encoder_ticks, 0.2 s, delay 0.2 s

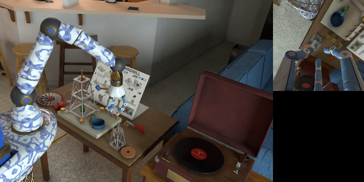R joints 34 21 -26 106 11 56 -54, 302 -352 238, 0 1 -100, 98 -19 0, 34, tips 0 -24 146, 22 13 146, -21 12 146. Torso joints 539. Base. Camera -702 -831 1009, 81 30 -51, 39 -92 8
2436,2284,1750,3254,2176,2691,1429,34,0,-24,146,22,13,146,-21,12,146,539,0,0,2048

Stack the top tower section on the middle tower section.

2487,2359,1768,3245,2216,2625,1364,18,0,-20,146,16,9,144,-15,8,145,539,0,0,2048
